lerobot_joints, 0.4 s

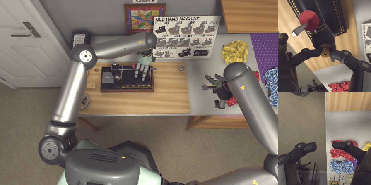R joints 142 33 -133 95 -77 40 113, 544 -270 378, 0 0 -100, 89 45 0, 30, tips 0 -25 129, 23 102 129, 0 23 131, -23 103 129. L joints 112 11 -123 69 -70 30 -37, 643 116 219, 0 -1 -100, 100 -5 0, 16, tips 0 19 129, 23 -81 144, 0 -14 131, -23 -81 144. Torso joints 760. Base. Camera 154 -66 1199, 31 14 -94, 40 -92 -1
{"right_j1.pos": 141.6, "right_j2.pos": 32.9, "right_j3.pos": -132.9, "right_j4.pos": 94.8, "right_j5.pos": -77.5, "right_j6.pos": 40.2, "right_j7.pos": 113.4, "right_grip.pos": 24, "right_thumb_x.pos": 0.0, "right_thumb_y.pos": -25.0, "right_thumb_z.pos": 129.2, "right_index_x.pos": 23.0, "right_index_y.pos": 102.3, "right_index_z.pos": 129.5, "right_middle_x.pos": 0.0, "right_middle_y.pos": 23.1, "right_middle_z.pos": 130.6, "right_ring_x.pos": -23.0, "right_ring_y.pos": 102.7, "right_ring_z.pos": 128.9, "left_j1.pos": 111.5, "left_j2.pos": 11.3, "left_j3.pos": -123.0, "left_j4.pos": 68.5, "left_j5.pos": -70.2, "left_j6.pos": 30.3, "left_j7.pos": -36.5, "left_grip.pos": 13, "left_thumb_x.pos": 0.0, "left_thumb_y.pos": 19.4, "left_thumb_z.pos": 129.3, "left_index_x.pos": 23.0, "left_index_y.pos": -81.0, "left_index_z.pos": 144.1, "left_middle_x.pos": 0.0, "left_middle_y.pos": -14.4, "left_middle_z.pos": 130.7, "left_ring_x.pos": -23.0, "left_ring_y.pos": -81.3, "left_ring_z.pos": 144.1, "t1.pos": 759.7, "forward.pos": 0.0, "left.pos": 0.0, "turn_left.pos": 0.0}

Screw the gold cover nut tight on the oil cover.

{"right_j1.pos": 141.6, "right_j2.pos": 32.9, "right_j3.pos": -132.9, "right_j4.pos": 94.8, "right_j5.pos": -77.5, "right_j6.pos": 40.2, "right_j7.pos": 113.4, "right_grip.pos": 24, "right_thumb_x.pos": 0.0, "right_thumb_y.pos": -24.7, "right_thumb_z.pos": 129.1, "right_index_x.pos": 23.0, "right_index_y.pos": 102.8, "right_index_z.pos": 129.5, "right_middle_x.pos": 0.0, "right_middle_y.pos": 23.3, "right_middle_z.pos": 130.7, "right_ring_x.pos": -23.0, "right_ring_y.pos": 102.8, "right_ring_z.pos": 128.8, "left_j1.pos": 110.0, "left_j2.pos": 11.5, "left_j3.pos": -119.9, "left_j4.pos": 67.2, "left_j5.pos": -73.1, "left_j6.pos": 28.3, "left_j7.pos": 10.0, "left_grip.pos": 17, "left_thumb_x.pos": 0.0, "left_thumb_y.pos": 21.0, "left_thumb_z.pos": 129.0, "left_index_x.pos": 23.0, "left_index_y.pos": -92.0, "left_index_z.pos": 137.6, "left_middle_x.pos": 0.0, "left_middle_y.pos": -18.0, "left_middle_z.pos": 130.3, "left_ring_x.pos": -23.0, "left_ring_y.pos": -91.8, "left_ring_z.pos": 138.2, "t1.pos": 759.3, "forward.pos": 0.0, "left.pos": 0.0, "turn_left.pos": 0.0}
